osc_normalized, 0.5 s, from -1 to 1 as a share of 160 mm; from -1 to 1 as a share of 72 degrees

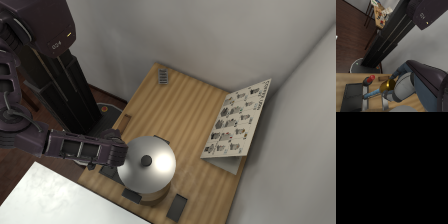R 455 -192 333, 0 0 -100, -83 56 0, 16, tips 13 17 105, 13 57 106, 5 36 62, -8 34 55, -18 33 50. Base. Camera 748 -350 1152, -21 42 -88, 85 53 5

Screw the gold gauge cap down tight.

[0.009, 0.007, -0.001, -0.002, 0.003, -0.615, 1.00, 0.011, 0.115, -0.023, 0.012, -0.065, -0.029, 0.000, 0.000, -0.027, 0.000, -0.002, -0.022, 0.002, 0.000, -0.016, 0.000, 0.000, 0.000]
